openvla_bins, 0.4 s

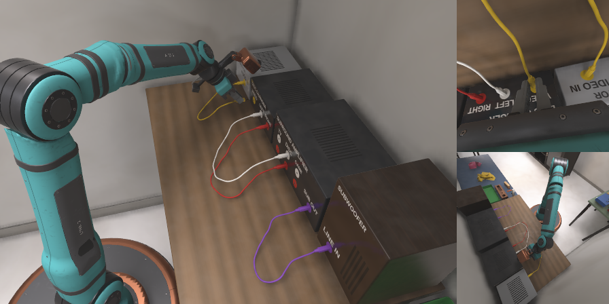R 36 -188 1187, 58 44 68, -25 -70 67, 12. Camera 1580, 0 -69 -72

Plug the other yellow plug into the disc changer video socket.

143 126 131 128 128 128 1
